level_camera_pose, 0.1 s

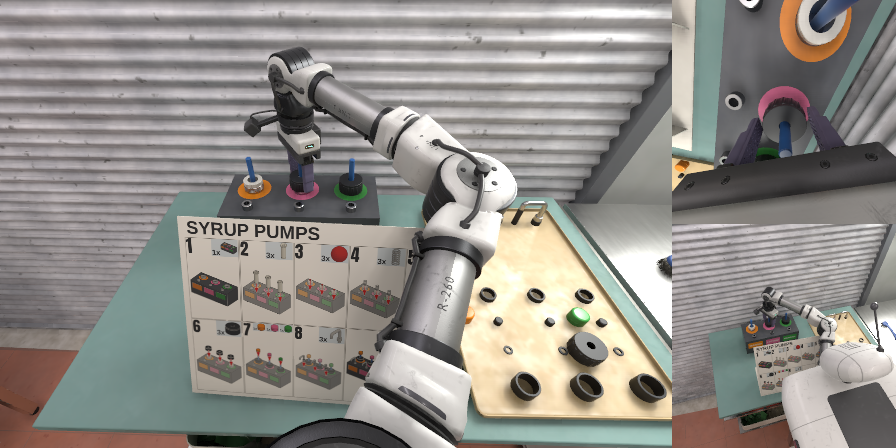R -76 404 569, 0 100 1, -48 -1 87, 61. Base. Camera 567, 0 69 72, 100 0 0
R481601392500600501452499587061 B500500500

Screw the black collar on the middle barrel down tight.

R481601392500600501452499588024
